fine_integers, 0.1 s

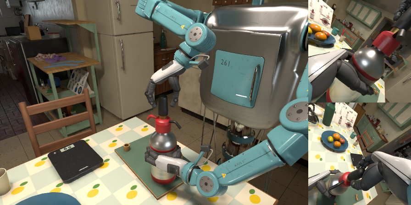R 448 -33 319, -1 0 -100, 75 -66 0, 42, tips 15 19 124, 23 75 126, 7 75 125. L 446 -40 133, -48 -86 -17, -87 49 0, 88, tips 15 6 124, 21 -98 125, 4 -97 126. Base. Camera 814 421 594, -53 -73 -42, -80 59 -2
44819,-3299,31881,-28596,-12981,84,4162,1521,1863,12397,2346,7528,12571,676,7522,12542,44633,-4000,13277,9170,-15566,7704,8832,1535,606,12356,2131,-9798,12517,380,-9655,12628,0,0,0

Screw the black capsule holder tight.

44872,-3422,31998,-24308,-19896,65,4156,1488,1806,12400,2342,7521,12581,678,7514,12546,44660,-4021,13275,9195,-15595,7688,7348,1671,-2845,12455,2078,-7100,12715,358,-8201,12538,-21,5,0
